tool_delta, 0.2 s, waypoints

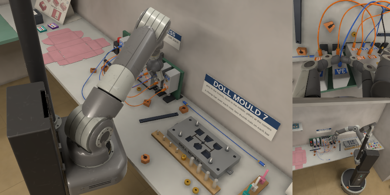R 99 949 1265, 7 95 29, -63 -18 76, 0, tips 0 -14 160, 30 123 158, 0 8 162, -30 126 155. Base. Camera 1107, 4 66 75, 100 -6 0

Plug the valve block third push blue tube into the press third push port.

R500499498500499500500t500513491i500503497m500481487 B500500500
